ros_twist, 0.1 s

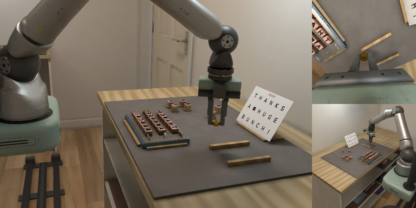R 562 -247 99, 1 -1 -100, 90 -44 1, 23. Base. Camera 137 -979 411, 30 90 -31, 95 -31 3

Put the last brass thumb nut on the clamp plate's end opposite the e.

twist: {linear: {x: -0.258, y: 0.134, z: -0.008}, angular: {x: 0.00, y: 0.00, z: 0.00}}
gripper: {position: 0.000}
cmd_vel: {linear: {x: 0.000, y: 0.000}, angular: {z: 0.00}}
